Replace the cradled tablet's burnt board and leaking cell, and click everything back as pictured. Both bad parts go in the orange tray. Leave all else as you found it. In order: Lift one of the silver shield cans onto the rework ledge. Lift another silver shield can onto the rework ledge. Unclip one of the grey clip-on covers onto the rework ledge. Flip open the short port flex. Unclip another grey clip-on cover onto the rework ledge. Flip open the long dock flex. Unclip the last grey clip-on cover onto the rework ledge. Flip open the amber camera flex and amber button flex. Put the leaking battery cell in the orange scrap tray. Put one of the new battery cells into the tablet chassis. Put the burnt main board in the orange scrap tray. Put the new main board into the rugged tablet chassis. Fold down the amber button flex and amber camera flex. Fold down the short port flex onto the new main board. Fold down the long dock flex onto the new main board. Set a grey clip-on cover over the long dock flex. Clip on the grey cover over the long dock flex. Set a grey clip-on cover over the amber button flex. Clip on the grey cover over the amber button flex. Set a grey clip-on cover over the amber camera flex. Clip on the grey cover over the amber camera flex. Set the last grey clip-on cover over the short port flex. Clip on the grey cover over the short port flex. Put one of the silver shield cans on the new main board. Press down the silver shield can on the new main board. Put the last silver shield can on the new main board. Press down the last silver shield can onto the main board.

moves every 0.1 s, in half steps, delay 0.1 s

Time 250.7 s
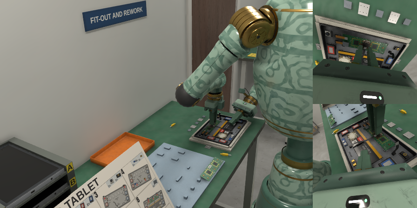C525 R578671560428549451444500583000e672611553 L559670560499600501555500583016e522605498

L503500500
hold
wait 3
L500512500
L502524501e514510495
L503522500
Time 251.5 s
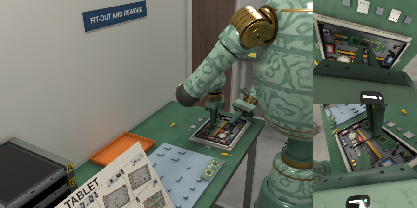C525 R578671560428549451444500583000e672611553 L559671560500600500555500583016e523605498

L501514498
hold
hold
L499502502500500500494
hold
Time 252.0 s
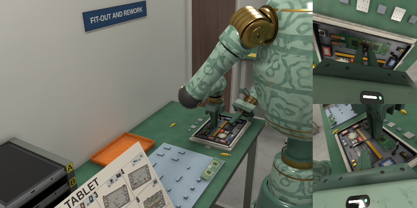C525 R578671560428549451444500583000e672611553 L560675560500600500555500583016e524606498

hold
hold
L500502500500500500491
hold
hold
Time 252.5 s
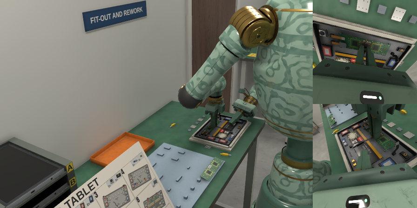C525 R578671560428549451444500583000e672611553 L560675560500600500555500583008e524606498

L500498500
L500492500
L502482501501500498500
L503474500502500497500
L505468496
L508460493502502497500
L514454488504502495500
